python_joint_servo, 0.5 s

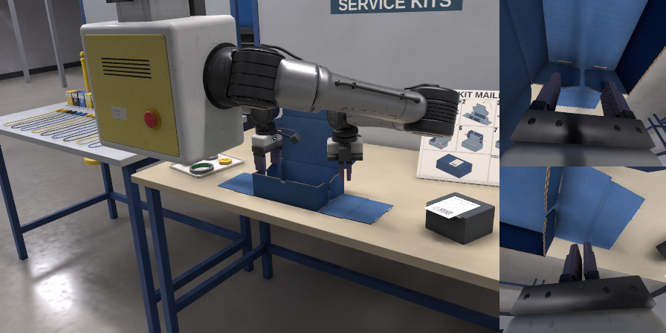R joints 69 43 -92 109 70 -80 39, 461 -181 911, 0 -1 -100, 50 -87 1, 7. L joints 78 30 -106 100 75 -71 -17, 485 112 887, 0 1 -100, -100 2 0, 67. Torso joints 398. Base. Camera -694 -838 1416, 71 62 -33, 64 -77 -7
right.servo_j([1.208, 0.748, -1.607, 1.910, 1.215, -1.403, 0.675])
right.gripper.move(0.007)
left.servo_j([1.357, 0.521, -1.849, 1.737, 1.309, -1.234, -0.298])
left.gripper.move(0.067)
torso.move(0.398)
base.move(0.000, 0.000, 0.000)

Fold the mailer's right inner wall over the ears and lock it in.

right.servo_j([1.148, 0.906, -1.573, 1.781, 1.224, -1.313, 0.899])
right.gripper.move(0.000)
left.servo_j([1.341, 0.517, -1.854, 1.715, 1.318, -1.224, -0.317])
left.gripper.move(0.068)
